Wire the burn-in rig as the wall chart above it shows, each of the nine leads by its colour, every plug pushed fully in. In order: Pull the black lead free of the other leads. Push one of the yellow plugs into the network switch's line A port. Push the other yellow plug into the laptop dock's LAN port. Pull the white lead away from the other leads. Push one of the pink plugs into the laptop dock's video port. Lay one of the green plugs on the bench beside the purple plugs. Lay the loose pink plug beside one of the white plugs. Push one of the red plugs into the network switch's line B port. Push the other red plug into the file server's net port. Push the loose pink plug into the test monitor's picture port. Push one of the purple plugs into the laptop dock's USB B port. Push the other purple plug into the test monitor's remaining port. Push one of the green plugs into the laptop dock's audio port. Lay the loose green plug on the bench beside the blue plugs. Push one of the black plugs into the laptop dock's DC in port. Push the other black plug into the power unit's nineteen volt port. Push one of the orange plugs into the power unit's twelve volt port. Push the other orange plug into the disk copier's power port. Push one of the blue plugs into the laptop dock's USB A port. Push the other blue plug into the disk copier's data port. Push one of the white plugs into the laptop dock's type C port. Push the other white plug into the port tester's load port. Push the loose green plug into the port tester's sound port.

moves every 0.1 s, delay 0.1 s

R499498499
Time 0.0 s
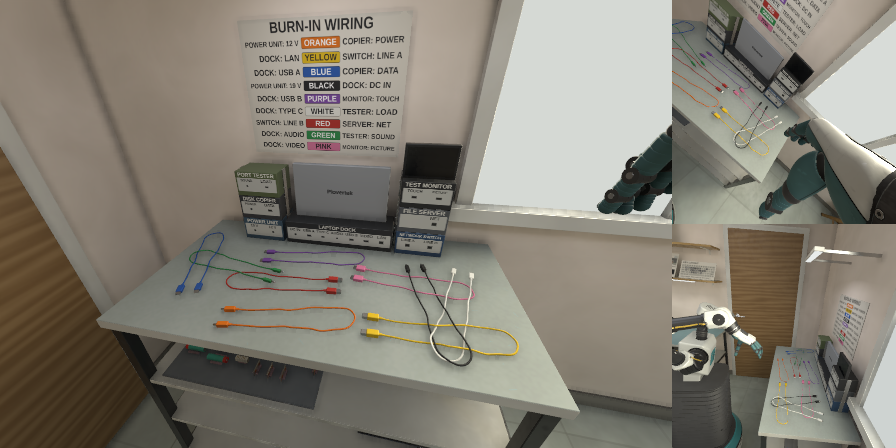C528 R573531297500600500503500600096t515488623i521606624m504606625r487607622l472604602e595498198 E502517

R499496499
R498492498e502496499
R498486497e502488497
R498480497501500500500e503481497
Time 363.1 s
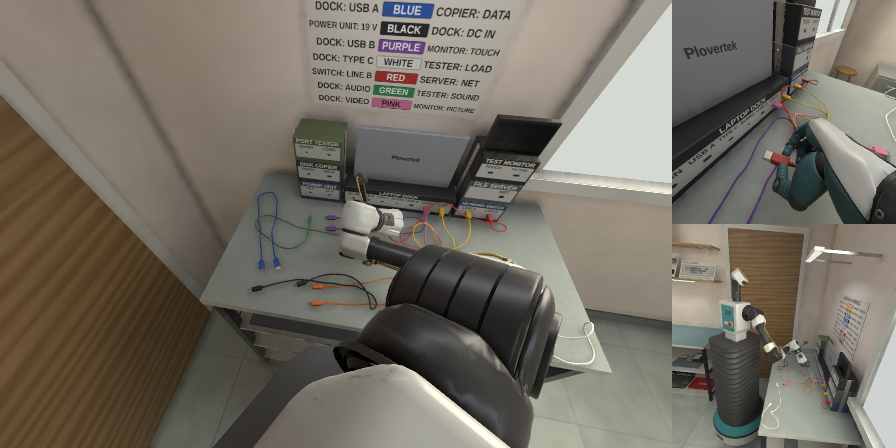C551 R539659378496587549600500508004t518533607i518559608m506545562r490543556l478542551e575611300 E450550

hold
hold
B500500497
B500500488
B500500474
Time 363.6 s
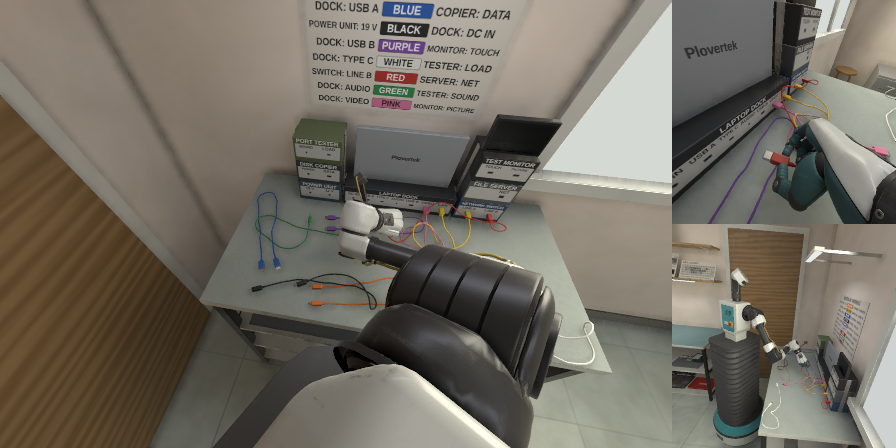C551 R539659378496587549600500508004t518533607i518559608m506545562r490543556l478542551e575611299 E450550

B501500461
B501500449
B501501438
B501501431
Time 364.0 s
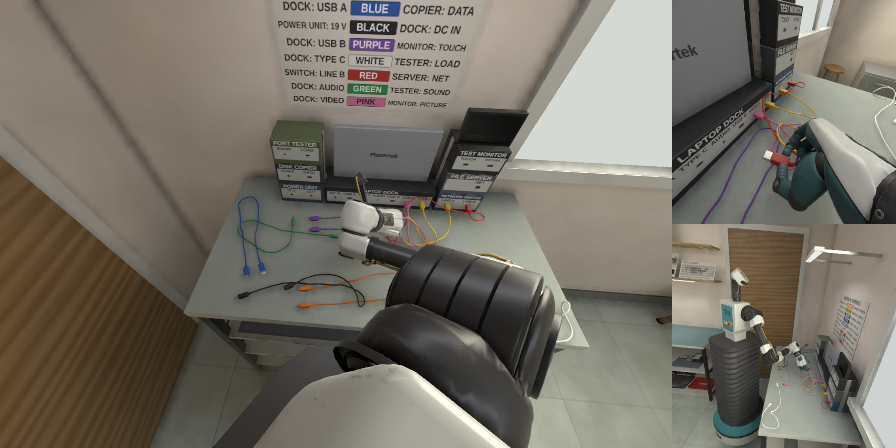C551 R539659378496587549600500508004t518533607i518559608m506545562r490543556l478542551e575611299 E450550

B501500427
B501500424
B500500425
B500500427
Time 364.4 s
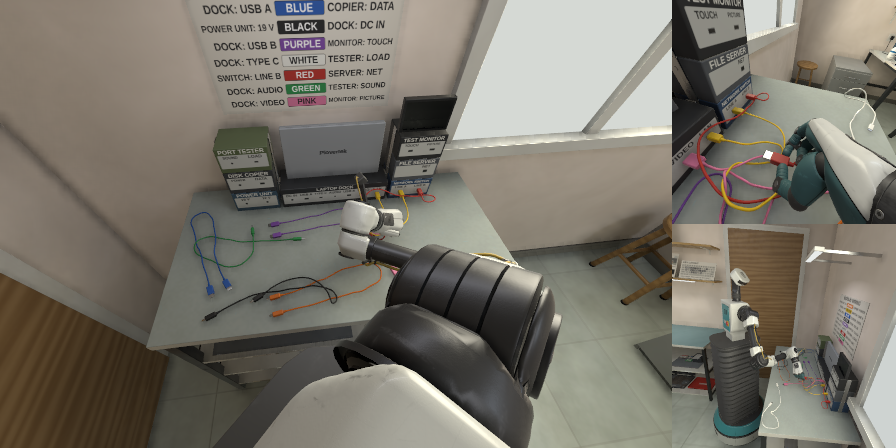C551 R539659378496587549600500508004t518533607i518559608m506545562r490543556l478542551e575611300 E450550

B501500434
B501501441
B501501452
B500500464
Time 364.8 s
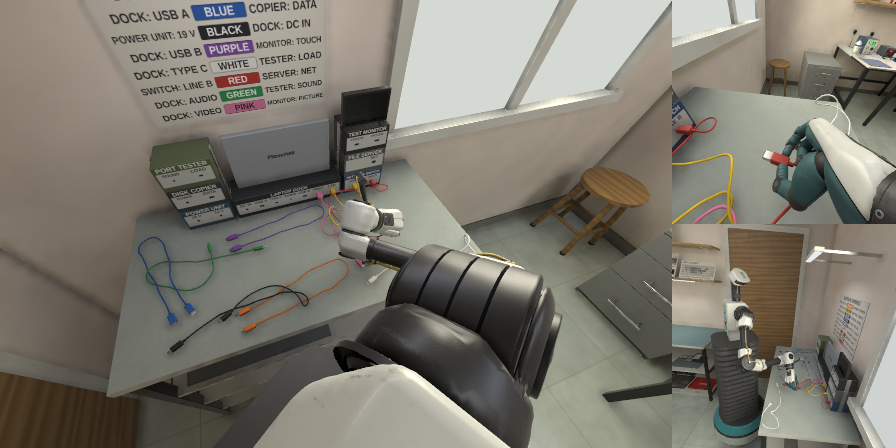C551 R539659378496587549600500508004t518533607i518559608m506545562r490543556l478542551e574611300 E450550

B500500478
hold
hold
hold
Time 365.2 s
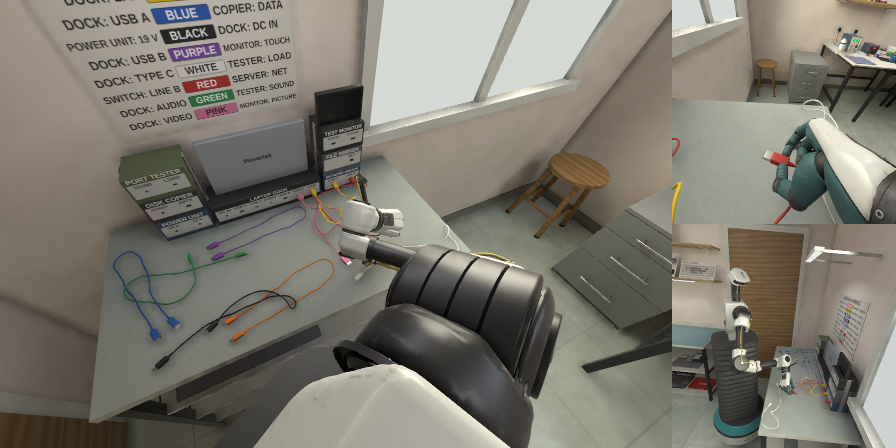C551 R539659378496587549600500508004t518533607i518559608m506545562r490543556l478542551e574611300 E450550

hold
hold
hold
hold
R497496506500499499500
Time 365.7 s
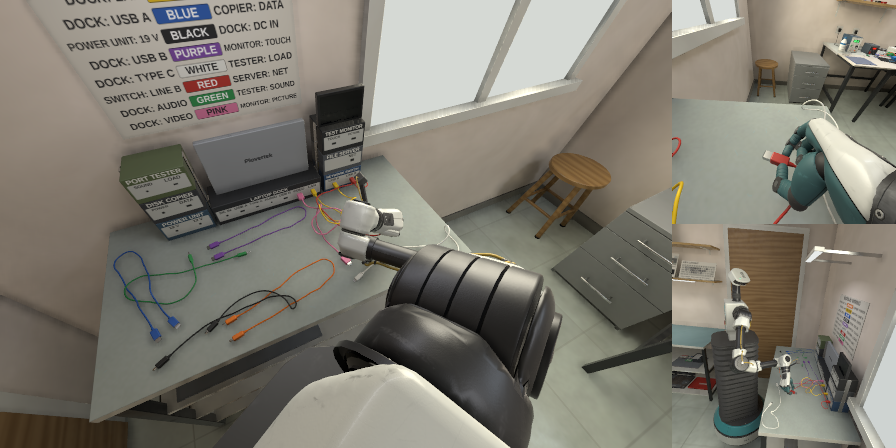C551 R539659378496587549600500508004t518533607i518559608m506545562r490543556l478542551e575611300 E450550

R494492514500497499500
R490488524500495499500
R488485533501494498500
R485482540501493498500
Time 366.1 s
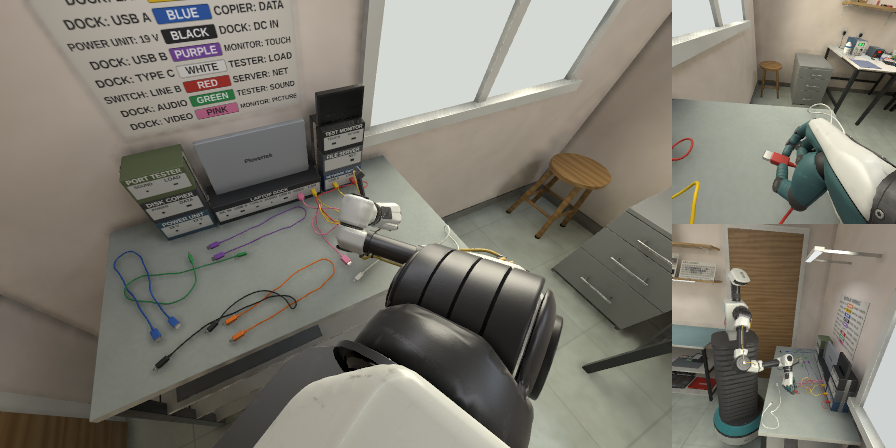C551 R537656384495587549599499512004t518533607i518559608m506545562r490543556l478542551e572611303 E450550

R484481544500491498500t501520489
R484480546500491498500
R483480547501490499500
R483483546501490499500
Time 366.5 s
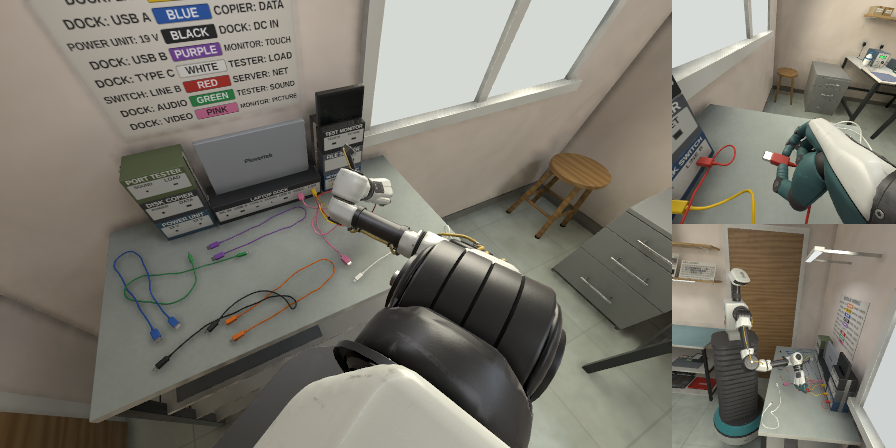C551 R531649402492587548597496524004t517533607i518559608m506545562r490543556l478542551e562612311 E450550

R484486545501491499500
R485493539500492500500
R487499531500493500500
R491503521501495500500
